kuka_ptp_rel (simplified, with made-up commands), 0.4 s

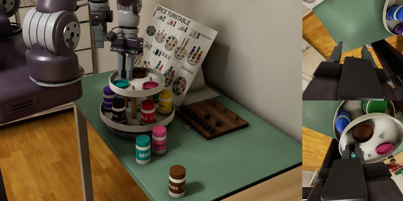R joints -28 28 29 96 -1 38 -3, 360 -33 166, -17 -10 -98, 53 -85 0, 17. L joints 1 23 21 110 0 26 -43, 410 198 200, 1 0 -100, -67 -74 0, 60. Torso joints 792. Base. Camera -275 -1000 704, 53 69 -48, 79 -61 0

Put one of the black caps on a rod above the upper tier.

R: PTP_REL {A1 -0.31, A2 2.17, A3 -1.11, A4 -2.25, A5 -0.37, A6 3.79, A7 0.63}
R: GRIP(16.5)
